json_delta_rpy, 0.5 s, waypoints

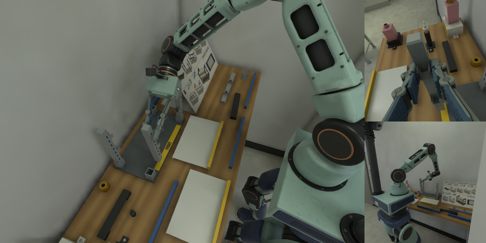R 495 130 1047, -17 84 -51, 98 19 -1, 21. Base. Camera 216 395 1564, 33 -53 -79, -87 -50 -3

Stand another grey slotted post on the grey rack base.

{"arm": {"position": {"x": 6.1, "y": 38.2, "z": -1.2}, "rotation": {"roll": 5.4, "pitch": 0.9, "yaw": -0.4}, "grip": 0.00}, "base": {"forward": -0.5, "left": 0.1, "turn_left": 0.0}}
